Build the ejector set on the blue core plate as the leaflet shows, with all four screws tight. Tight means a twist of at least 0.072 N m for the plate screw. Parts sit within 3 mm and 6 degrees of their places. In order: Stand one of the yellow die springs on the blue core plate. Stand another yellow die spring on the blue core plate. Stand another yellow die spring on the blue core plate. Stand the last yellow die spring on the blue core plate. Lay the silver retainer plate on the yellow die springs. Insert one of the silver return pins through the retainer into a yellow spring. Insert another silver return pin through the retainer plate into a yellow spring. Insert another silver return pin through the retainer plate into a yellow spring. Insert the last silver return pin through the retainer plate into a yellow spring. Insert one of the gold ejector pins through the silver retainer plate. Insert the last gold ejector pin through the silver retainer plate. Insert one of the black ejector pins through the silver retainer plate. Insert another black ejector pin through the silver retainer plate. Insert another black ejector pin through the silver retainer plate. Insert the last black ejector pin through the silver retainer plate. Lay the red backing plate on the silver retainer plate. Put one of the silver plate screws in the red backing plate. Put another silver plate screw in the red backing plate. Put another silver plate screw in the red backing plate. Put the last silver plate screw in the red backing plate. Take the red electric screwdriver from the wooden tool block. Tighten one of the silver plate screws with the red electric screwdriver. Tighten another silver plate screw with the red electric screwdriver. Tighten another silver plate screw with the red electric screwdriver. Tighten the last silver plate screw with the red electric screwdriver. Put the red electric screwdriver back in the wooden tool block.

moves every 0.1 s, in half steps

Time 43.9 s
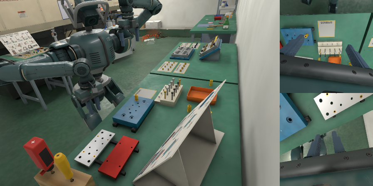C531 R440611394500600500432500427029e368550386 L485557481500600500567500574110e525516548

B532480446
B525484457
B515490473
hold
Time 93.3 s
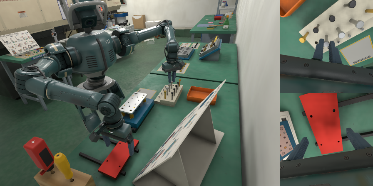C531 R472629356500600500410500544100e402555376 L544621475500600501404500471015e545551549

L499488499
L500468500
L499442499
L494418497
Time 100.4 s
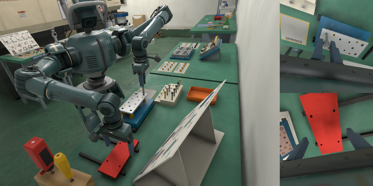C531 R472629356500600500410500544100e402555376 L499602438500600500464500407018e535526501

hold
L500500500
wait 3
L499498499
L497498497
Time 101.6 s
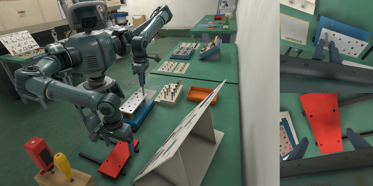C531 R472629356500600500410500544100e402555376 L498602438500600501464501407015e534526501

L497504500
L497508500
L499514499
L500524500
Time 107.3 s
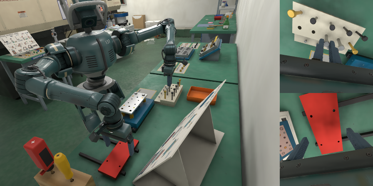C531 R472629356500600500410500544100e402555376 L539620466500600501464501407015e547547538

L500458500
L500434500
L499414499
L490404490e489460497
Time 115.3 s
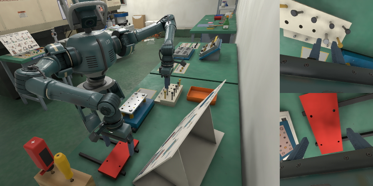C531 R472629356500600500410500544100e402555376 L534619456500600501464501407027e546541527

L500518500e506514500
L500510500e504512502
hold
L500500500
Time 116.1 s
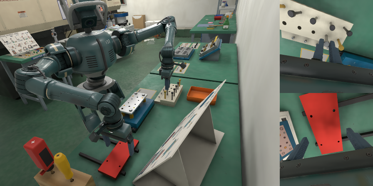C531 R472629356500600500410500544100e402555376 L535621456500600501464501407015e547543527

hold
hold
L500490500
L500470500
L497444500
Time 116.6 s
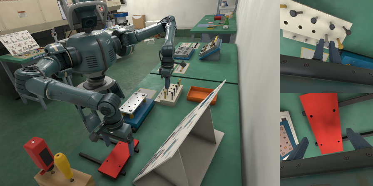C531 R472629356500600500410500544100e402555376 L535618456500600501464501407015e546542528

L494420497
L483410488
L464414473
L443430460e480454455
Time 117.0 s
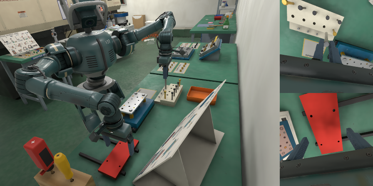C531 R472629356500600500410500544100e402555376 L530599453500600501464501407015e544535527

L427458448e477456437
L417480440
L415490437
L415494437
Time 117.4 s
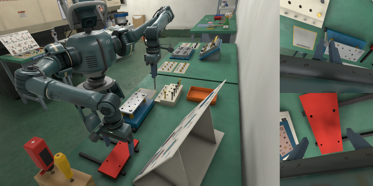C531 R472629356500600500410500544100e402555376 L513593440500600501464501407015e538527510

L415494437
L415494437
L415494437
L415494437
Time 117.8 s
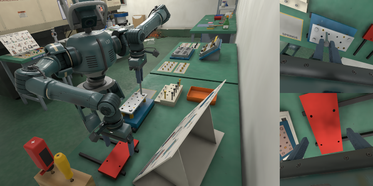C531 R472629356500600500410500544100e402555376 L493592426500600501464501407015e529524491

L415494437e438490427
L419498442
L426502446
L445512458
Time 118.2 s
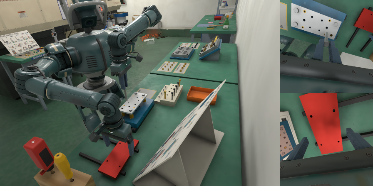C531 R472629356500600500410500544100e402555376 L475591413500600501464501407015e515524476

L471524478
L490530493
L499528499
L500520500
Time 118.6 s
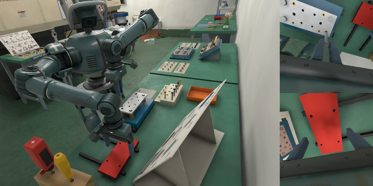C531 R472629356500600500410500544100e402555376 L471597410500600501464501407015e512527471

hold
hold
hold
hold
L500506500
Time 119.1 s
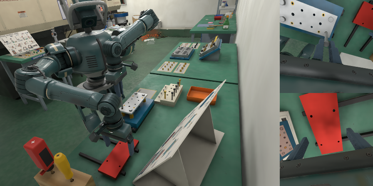C531 R472629356500600500410500544100e402555376 L471598410500600501464500407015e513527471

L499510501
L499512501
L499510501
L499508501
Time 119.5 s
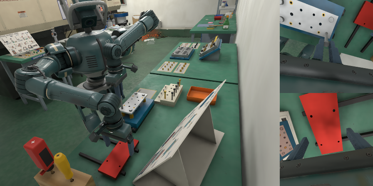C531 R472629356500600500410500544100e402555376 L471601410500600501464501407015e513528471

L500506500
L501508499
L500512500
L500522500
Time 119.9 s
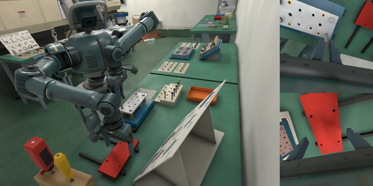C531 R472629356500600500410500544100e402555376 L471603410500600501464500407015e513529470

L500532500
L500540500
L500542500
L500540500
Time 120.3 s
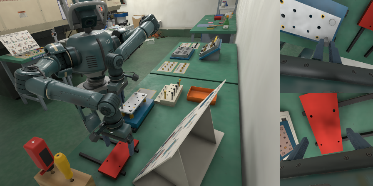C531 R472629356500600500410500544100e402555376 L471612410500600501464500407015e513532468

L500538500
L500530500
L500522500
L500510500
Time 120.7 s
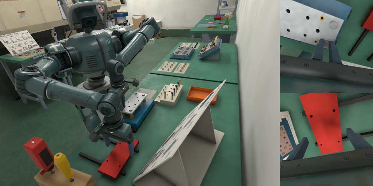C531 R472629356500600500410500544100e402555376 L471618410500600501464501407015e513536467

L500502500499498501500
hold
L500502500500500500500
L500502500500500500510
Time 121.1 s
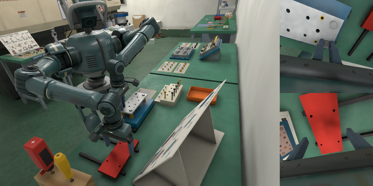C531 R472629356500600500410500544100e402555376 L471618410499600500465500406015e513536467

L500502500500500500507
hold
hold
L500496500
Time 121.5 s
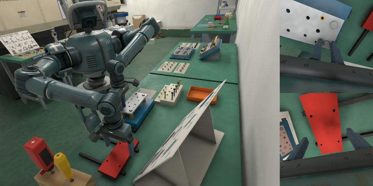C531 R472629356500600500410500544100e402555376 L471618410499600500465500406022e513536467

L500482500
L504466502
L519462515
L538468533500500500503
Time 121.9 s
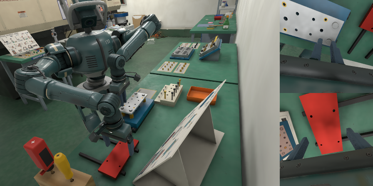C531 R472629356500600500410500544100e402555376 L474612413500600500465500406022e515533470

L558480547
L573494558
L580500562
L581500564
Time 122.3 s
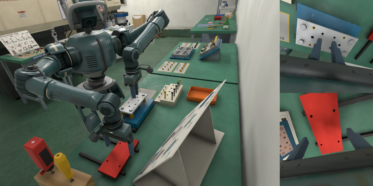C531 R472629356500600500410500544100e402555376 L490610425499600500465499406025e527530484

L578500564
L578500564501500499500e541496579
L578500564
L580500562
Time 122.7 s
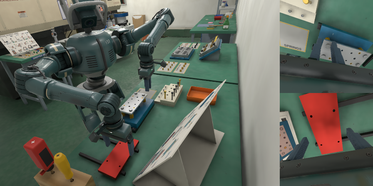C531 R472629356500600500410500544100e402555376 L508610440500600500465500406025e537529503

L580502562
L580500562
L578500564
L580500562
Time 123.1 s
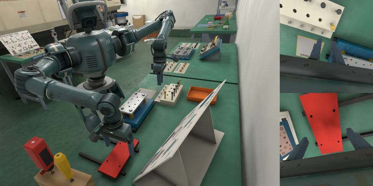C531 R472629356500600500410500544100e402555376 L526610454500600500465500406025e544534523

L578500561e514538585
L580500562
L580502562
L580500562e497542573
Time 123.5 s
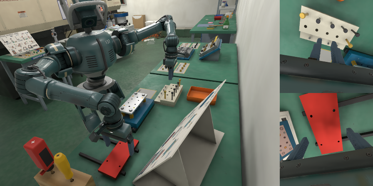C531 R472629356500600500410500544100e402555376 L543610469499600500465500406025e545542541

L577500559e495542565
L571504556501500499500
L551518540
L530530524
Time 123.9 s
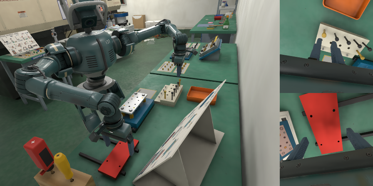C531 R472629356500600500410500544100e402555376 L557613479500600501465500406025e544550553

L514530509
L504522502
hold
hold
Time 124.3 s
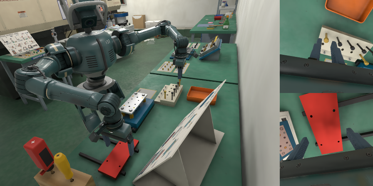C531 R472629356500600500410500544100e402555376 L558616480500600501465501406025e544552554

hold
L500510500
L500520500
L500522500
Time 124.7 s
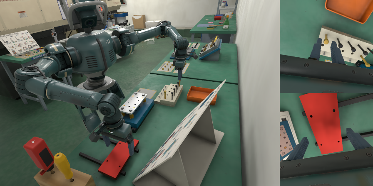C531 R472629356500600500410500544100e402555376 L558619480500600501465501406025e544552553

L500518500e501512504
L500510500
hold
hold
L500500500499500499484
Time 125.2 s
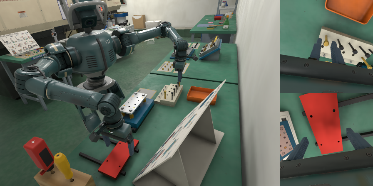C531 R472629356500600500410500544100e402555376 L558621480500600501465501406025e544554553

hold
L500500500500500500500
hold
hold
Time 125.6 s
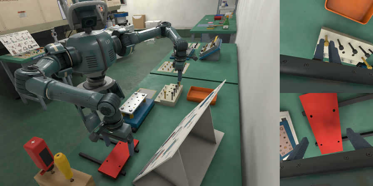C531 R472629356500600500410500544100e402555376 L558621480500600501465501406013e544554553

hold
L500490500
L500472500
L500448500
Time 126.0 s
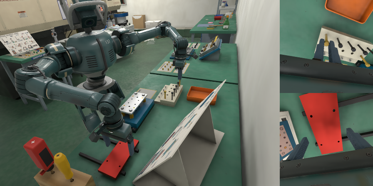C531 R472629356500600500410500544100e402555376 L558617480500600500465501406013e544553554

L499426499
L488416492
L470416482
L450430467
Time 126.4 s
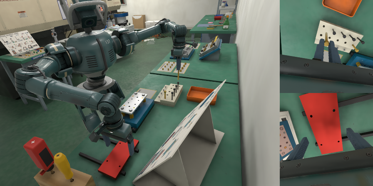C531 R472629356500600500410500544100e402555376 L553599477501600500465500406013e543549553

L434452455e503458459
L421472448
L417486446
L416494444
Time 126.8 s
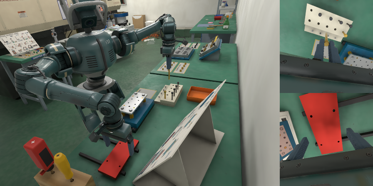C531 R472629356500600500410500544100e402555376 L536593465501600501465501406013e544541542

L417496443
L417496443e494464426
L416496444e489464426
L416494444e485470422
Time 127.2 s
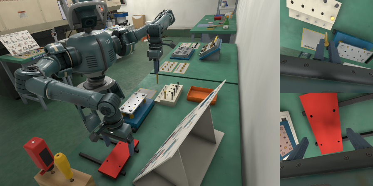C531 R472629356500600500410500544100e402555376 L517592452501600501465501406013e543533525

L419496445e480474420
L419496445e473474418
L417494443e468476418
L423498449e466482422
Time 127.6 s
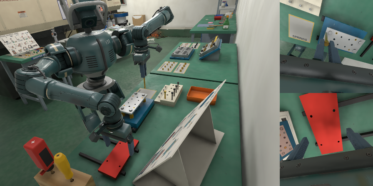C531 R472629356500600500410500544100e402555376 L499591440501600501465501406013e538527507

L434506455500498503500e469490434
L453514467
L477524484
L493528495
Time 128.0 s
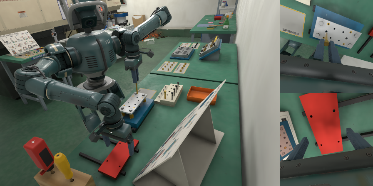C531 R472629356500600500410500544100e402555376 L490595434500600501466500406013e533527495

L500526500
L500518500
L500510500
hold
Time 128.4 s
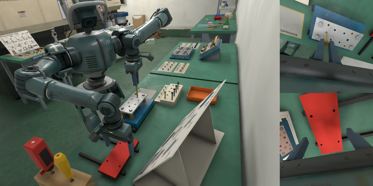C531 R472629356500600500410500544100e402555376 L490599434499600501466500406013e533528494

hold
hold
L499504501499500499500
L497510500
L497512500
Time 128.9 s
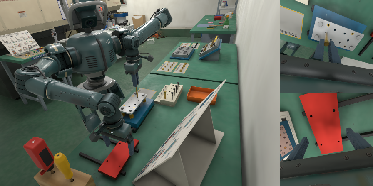C531 R472629356500600500410500544100e402555376 L490600434500600500466500406013e533528494

L499516501
L500528500
L500538500
L500544500
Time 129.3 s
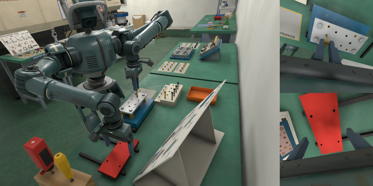C531 R472629356500600500410500544100e402555376 L490607434500600500466500406013e534531493

L500544500
L500544500
L500540500
L499532501
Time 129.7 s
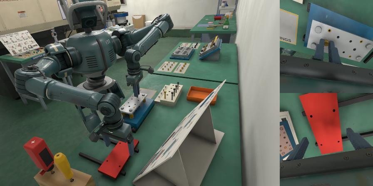C531 R472629356500600500410500544100e402555376 L490616434500600500465500406013e534535490

L500520500
L500510500
hold
hold
L500500500500500500510
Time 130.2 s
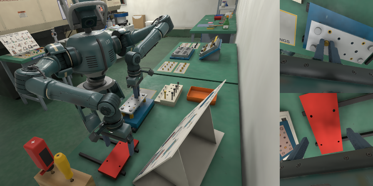C531 R472629356500600500410500544100e402555376 L489618434500600500466500406013e534537489

L500500500500500500507
hold
hold
L500490500
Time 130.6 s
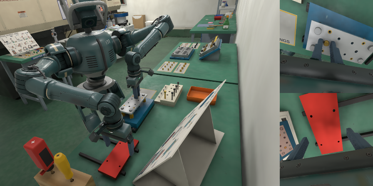C531 R472629356500600500410500544100e402555376 L489618434500600500466500406020e534537489

L500474500
L514464503
L535462511
L559474519500500500505
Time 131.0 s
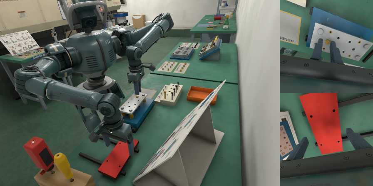C531 R472629356500600500410500544100e402555376 L493611435500600500466500406020e536534494

L580490524e529502561
L594500528e529508566
L597502531
L594502530
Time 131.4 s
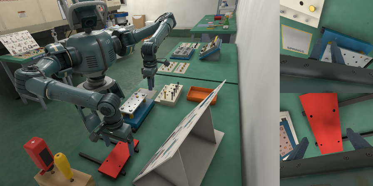C531 R472629356500600500410500544100e402555376 L513610441500600500466500406025e542536509

L591502527501500499500
L576512523
L550526516
L527530508
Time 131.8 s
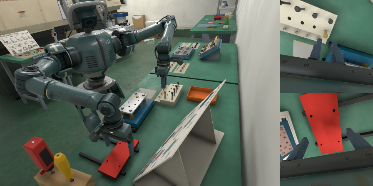C531 R472629356500600500410500544100e402555376 L529613447500600500466500406025e546541518

L508526503
L500516500
L499506499500500500500
hold
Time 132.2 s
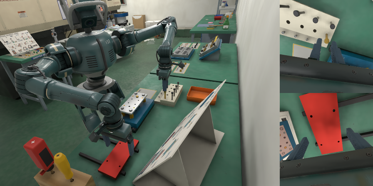C531 R472629356500600500410500544100e402555376 L530617447500600501466501406025e546542518

hold
L499508499
L496516498
L497520500
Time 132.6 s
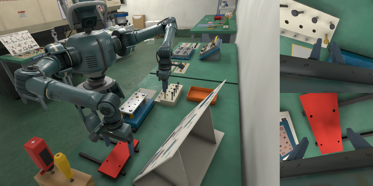C531 R472629356500600500410500544100e402555376 L530619447500600501466501406025e546543518

L500518500
hold
hold
L500500500500500500484
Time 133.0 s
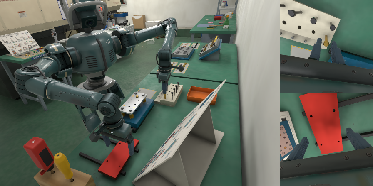C531 R472629356500600500410500544100e402555376 L530621447500600501466501406025e547544517

hold
hold
hold
L500498500
